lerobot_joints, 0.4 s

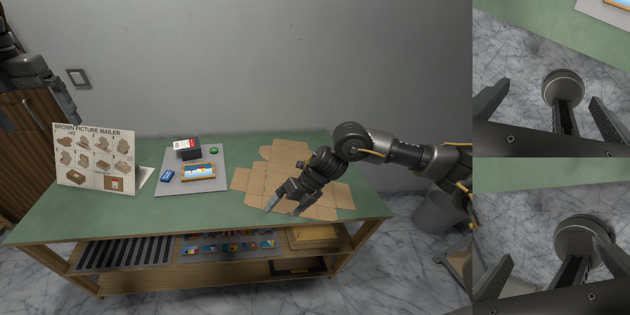R joints 74 56 -78 115 -69 6 148, 456 -246 1001, 0 47 -88, 0 -88 -47, 110. L joints 142 17 -140 76 -77 54 133, 564 287 1328, 0 0 -100, 0 -100 0, 110. Torso joints 826. Base. Head -13 40. Camera 133 -19 1532, 74 -17 -65, -23 -97 0
{"right_j1.pos": 73.6, "right_j2.pos": 55.9, "right_j3.pos": -78.0, "right_j4.pos": 115.0, "right_j5.pos": -68.7, "right_j6.pos": 6.0, "right_j7.pos": 147.8, "right_grip.pos": 100, "left_j1.pos": 142.1, "left_j2.pos": 16.9, "left_j3.pos": -139.8, "left_j4.pos": 76.2, "left_j5.pos": -77.0, "left_j6.pos": 54.1, "left_j7.pos": 133.0, "left_grip.pos": 100, "t1.pos": 826.3, "forward.pos": 0.0, "left.pos": 0.0, "turn_left.pos": 0.0, "pan.pos": -13.0, "tilt.pos": 40.3}

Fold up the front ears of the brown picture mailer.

{"right_j1.pos": 73.6, "right_j2.pos": 56.2, "right_j3.pos": -77.8, "right_j4.pos": 115.1, "right_j5.pos": -68.6, "right_j6.pos": 6.3, "right_j7.pos": 147.8, "right_grip.pos": 54, "left_j1.pos": 134.5, "left_j2.pos": 33.5, "left_j3.pos": -126.9, "left_j4.pos": 98.3, "left_j5.pos": -66.7, "left_j6.pos": 38.5, "left_j7.pos": 152.5, "left_grip.pos": 63, "t1.pos": 825.1, "forward.pos": 0.0, "left.pos": 0.0, "turn_left.pos": 0.0, "pan.pos": -13.0, "tilt.pos": 40.3}
